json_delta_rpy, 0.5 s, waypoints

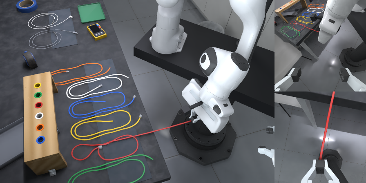R 443 -41 808, 34 -21 -92, -50 -86 1, 0. L 479 186 934, 4 -81 -59, -98 9 -19, 80. Camera 959 20 1579, -52 -32 -79, -53 85 1

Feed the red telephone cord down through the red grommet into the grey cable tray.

{"right": {"position": {"x": -40.8, "y": 39.2, "z": -1.0}, "rotation": {"roll": 1.1, "pitch": 1.1, "yaw": 10.9}}, "left": {"position": {"x": 0.1, "y": 0.0, "z": 0.0}}}
